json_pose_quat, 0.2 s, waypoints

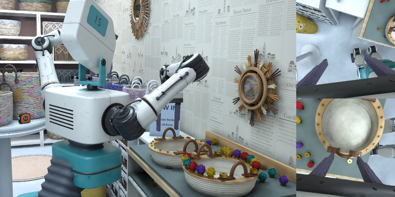R 441 -62 932, 0 0 -100, -93 37 0, 80. L 327 296 1156, 0 0 -100, 0 -100 0, 128. Base. Camera -646 -1027 1274, 70 70 -14, 71 -70 2
{"right": {"position": [0.441, -0.062, 0.932], "rotation": [0.000, 0.561, -0.828, -0.002], "gripper": 0.080}, "left": {"position": [0.327, 0.296, 1.156], "rotation": [0.000, 1.000, 0.000, 0.000], "gripper": 0.128}, "base": [0.000, 0.000, 0.000]}

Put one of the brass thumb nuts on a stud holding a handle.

{"right": {"position": [0.436, -0.028, 0.935], "rotation": [0.000, 0.665, -0.747, -0.002]}}
